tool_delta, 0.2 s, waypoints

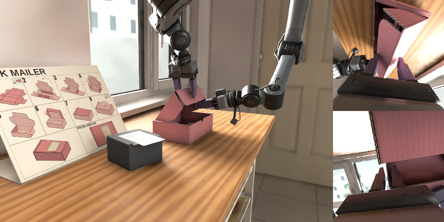R 138 189 1069, -88 23 42, -42 3 -91, 22. L 75 129 973, 17 93 34, -89 0 46, 51. Base. Camera 1034, 0 20 98, 100 0 0

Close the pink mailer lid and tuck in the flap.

R500499500500500500502 L501499501500500500496 B500500500
